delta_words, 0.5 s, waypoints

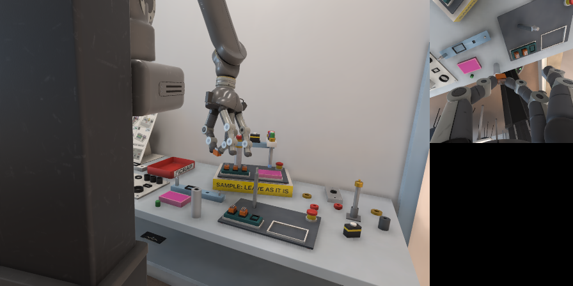R 16 180 780, -8 97 -22, 65 -11 -76, 14, tips 0 -20 174, 30 95 176, 0 17 177, -30 95 176. Base. Camera 385, 1 21 98, 100 -4 0

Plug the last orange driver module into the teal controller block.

R right 75 down 27 near 67 tipaway 1 cw 42 tipright 1 close 13t500516493i500500500m500472486r500500500 B500500500
